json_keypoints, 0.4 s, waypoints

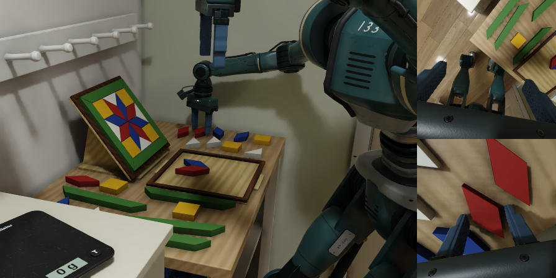R 286 -674 23, 1 0 -100, 57 -82 0, 52. L 415 38 415, 0 0 -100, 0 -100 0, 110. Base. Camera 597 877 567, -20 -92 -35, -98 20 4
{"right": {"points": [285.5, -674.9, 143.2, 265.7, -644.9, 23.1, 306.8, -704.1, 23.2]}, "left": {"points": [414.7, 38.2, 534.6, 414.8, -26.8, 414.6, 414.7, 103.2, 414.6]}, "base": [0.0, 0.0, 0.000]}

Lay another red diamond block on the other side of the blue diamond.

{"right": {"points": [285.5, -674.7, 143.3, 270.8, -652.1, 23.2, 301.7, -696.6, 23.3]}, "base": [-0.1, -0.2, 0.000]}
